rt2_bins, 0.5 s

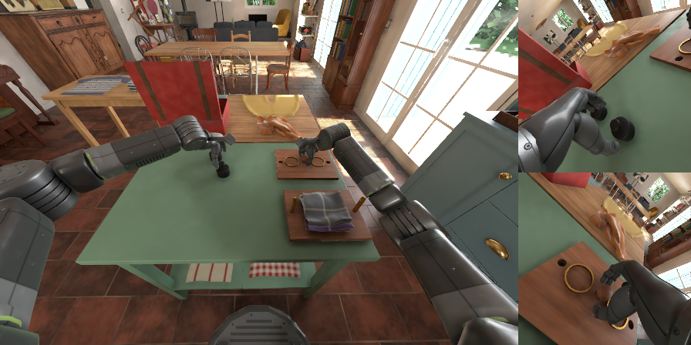R 696 -203 35, 5 1 -100, 98 17 5, 46, tips 15 17 124, 24 77 125, 6 78 125, -10 40 65, -21 39 59. L 636 150 96, 10 -1 -99, -99 13 -11, 77, tips 14 -1 124, 21 -93 126, 4 -92 125, -12 -93 121, -28 -93 108. Base. Head 0 40. Camera 124 0 529, 70 0 -71, 0 -100 0

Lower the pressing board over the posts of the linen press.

0 128 128 127 128 128 128 179 128 138 128 128 119 128 128 119 128 128 128 128 128 128 128 128 128 128 128 128 128 51 128 128 128 128 128 128 128 128 128 128 128 128 128 128 128 128 128 128 128 128
